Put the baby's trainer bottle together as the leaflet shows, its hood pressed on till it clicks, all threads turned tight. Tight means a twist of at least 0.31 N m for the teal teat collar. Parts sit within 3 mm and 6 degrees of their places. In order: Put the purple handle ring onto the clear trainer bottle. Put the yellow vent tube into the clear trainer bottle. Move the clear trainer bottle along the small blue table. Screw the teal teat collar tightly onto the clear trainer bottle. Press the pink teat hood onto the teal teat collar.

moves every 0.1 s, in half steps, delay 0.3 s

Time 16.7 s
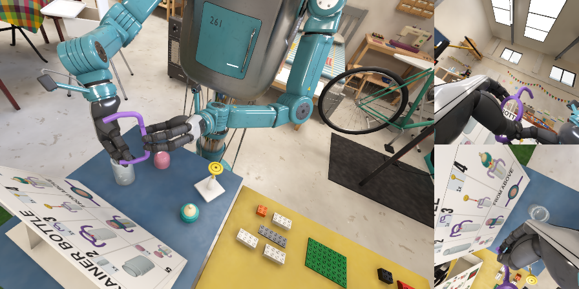C545 R469594321568529433476596517003t515536624i521556626m504553625e440562422 L480578325408507462469545584056t515489625i521417626m504417626e583588388

Rt500501500i500499500m500499500 Li499508499
Rt500499500i500501500m500501500 L500500500498500500500
Rt500499500i500501500m500502500
Rt500498500i500502500m500503500
Rt500498500i500503500m500503500
Rt500495500i500506500m500507500
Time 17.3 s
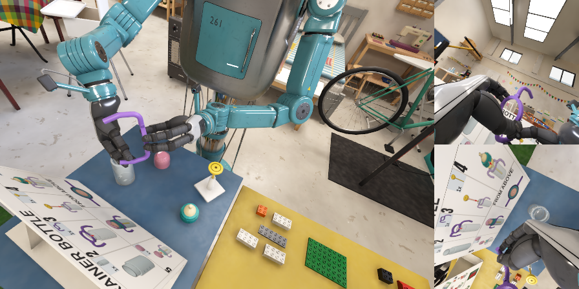C545 R469594321568529433476596517005t515535624i521557626m504554625e440562422 L480578325408507462469546583056t516488625i521418625m504417625e583588388

R496498504t500489500i500511499m500513500 L506500500
R489496509t500485500i500514499m500517500 L512498505
R479494521498500500500t500482500i500517500m500518500 L517498511500500498500
R468490530496498504500t500482500i500517500m500518500 L521496515498498492500
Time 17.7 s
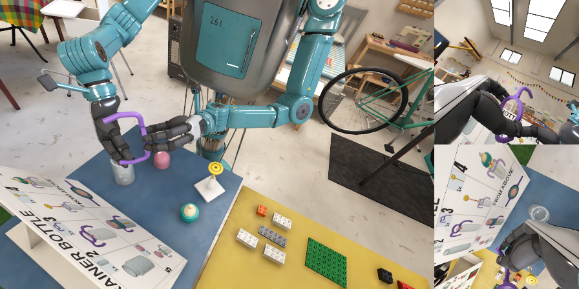C545 R469594321568529433476596517011t515532624i521561626m504558625e440562422 L480578325408507462469546583056t516488625i521418625m504417625e583588388

R462494542489498511500t500482500i500517500m500517500 L515494519497494478500
R457500548483496519500t500483500i500516500m500516500e452516563 L503488520494490466500e508502504
R453510553474494529500t500490500 L489486523492490456500e497496490
R453518555466492534500 L478486527495494448500e487488475
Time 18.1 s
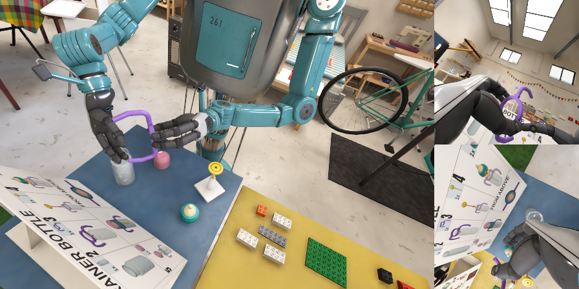C545 R463592326568529433473595514058t515510625i521583625m504583625e436564426 L484577327409511461470548583056t516488625i521418625m504417625e587589390

R454524562462490538500 L472488528499502444500e482482461
R456530566460490538500 L470488530501508442500e477474447
R456538568460488536500 L468490528503512442500
R456544568460488536500 L469490524505516442500
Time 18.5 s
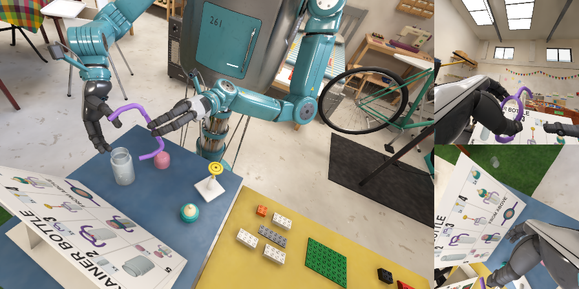C545 R453595338564530429453588493084t515497625i521596626m504596625e426568442 L482576332419539455484559579056t516488625i521418625m504417625e587588388

R463554560458490536500 L471490516509522442500
R473562549458492538500 L477492511511526447500
R482574535460494540500 L482496505509532452500
R490582528462496540500 L484500503506538456500
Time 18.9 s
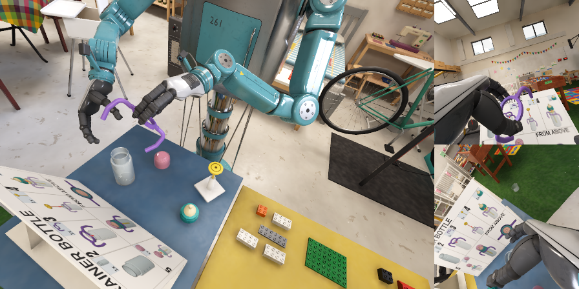C545 R444603352563526426432565465084t515497625i521596626m504596625e421572466 L476575338439570464517557581056t516488625i521418625m504418625e580582377

R497586526466498542500 L486502501506542460500e491438445
R501586526470500542500 L488504503508542466500
R503574524478502535500 L492504504506536472500
R503556518485504525500 L492504502505528480500
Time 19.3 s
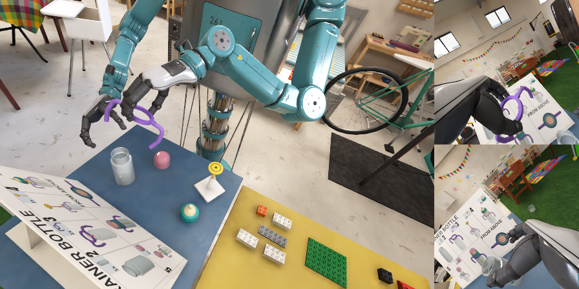C545 R441619360559522422420529448084t515497625i521596626m504596625e431581478 L473575340460590480554540574056t516488625i521418625m504418625e574570365

R501530510491502516500 L494502502503516490500
R502512502496502506500 L498500502500506496500
R500504500 Lt499486498
L500500500
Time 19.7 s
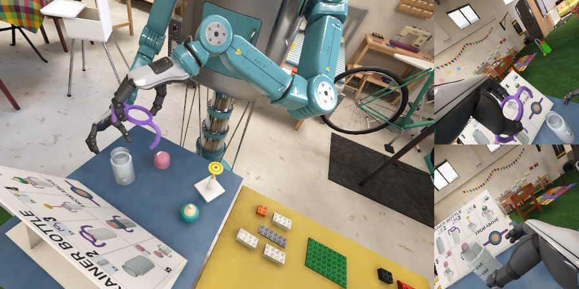C545 R441632364553524419416503446084t515497625i521596626m504596625e449590479 L471576341474596490575527560056t516488625i521418625m504418625e572560357

hold
hold
R504500494t500504500i500496500m500495500
R511500485
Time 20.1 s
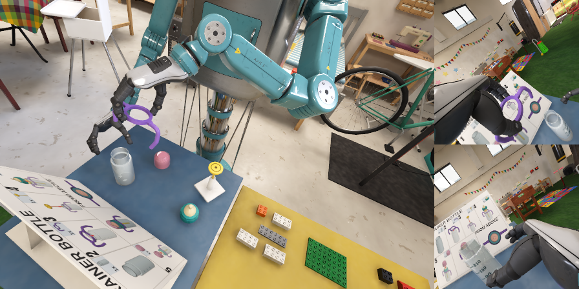C545 R441634364552524418415500447084t515497625i521596626m504596625e452591478 L471576341475596491577525558056t515488624i521418625m504417625e572560357

R524504467t500504500i500496500
R533506452t500499500i500499500m500499500
R537508444t500504500i500497500m500498500 Lt501486499
R537510446t500501500i500499500m501500500
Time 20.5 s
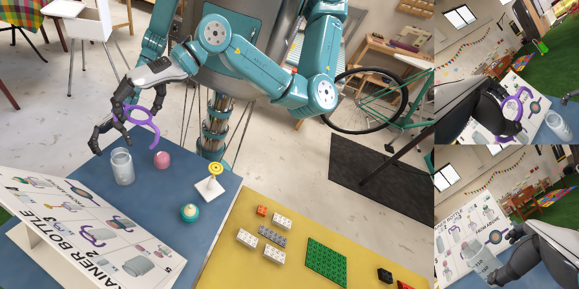C545 R442634363552524418415500447077t515500625i521593626m504592625e453591477 L471576341475596491577525558056t515488624i521418625m504417625e572560357

R531510454i500499500m500499500
R522508465t500500499i500501500m500501500
R513504479
R507502488
